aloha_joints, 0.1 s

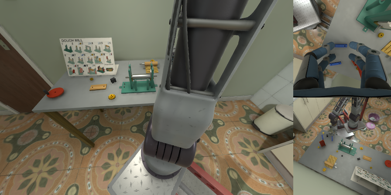R joints 67 4 122 0 53 -51, 467 -366 165, 0 0 -100, 96 -28 0, 35, tips 18 -26 147, 18 26 146, -18 26 147, -18 -26 147. Torso joints 308. Base. Head -51 47. Camera 291 128 480, 43 -53 -73, -78 -62 0
[1.170, 0.076, 2.134, 0.001, 0.933, -0.890, 0.28, 0.018, -0.026, 0.147, 0.018, 0.026, 0.146, -0.018, 0.026, 0.147, -0.018, -0.026, 0.147, 0.308, 0.000, 0.000, 0.000, -0.898, 0.817]

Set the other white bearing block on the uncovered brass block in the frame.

[1.285, 0.112, 2.191, -0.010, 0.838, -0.682, 0.28, 0.018, -0.026, 0.147, 0.018, 0.026, 0.146, -0.018, 0.026, 0.147, -0.018, -0.026, 0.147, 0.308, 0.000, 0.000, 0.000, -0.895, 0.817]
